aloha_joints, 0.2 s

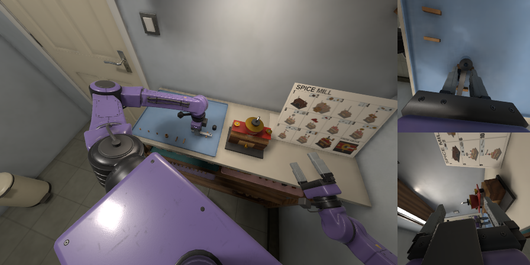R joints 102 71 39 124 96 -41 -93, 490 -147 179, 67 74 0, 0 0 -100, 94. L joints 68 74 90 118 -79 -89 5, 413 308 27, -1 0 -100, 92 39 0, 29. Torso joints 810. Base. Head 40 58. Camera 103 44 662, 41 34 -85, 64 -77 0
[1.190, 1.291, 1.565, 2.052, -1.387, -1.548, 0.084, 0.31, 1.785, 1.248, 0.680, 2.167, 1.672, -0.715, -1.620, 1.00, 0.810, 0.000, 0.000, 0.000, 0.696, 1.011]

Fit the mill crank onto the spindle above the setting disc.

[1.189, 1.288, 1.563, 2.051, -1.391, -1.544, 0.084, 0.00, 1.784, 1.247, 0.680, 2.166, 1.672, -0.716, -1.619, 1.00, 0.810, 0.000, 0.000, 0.000, 0.696, 1.011]
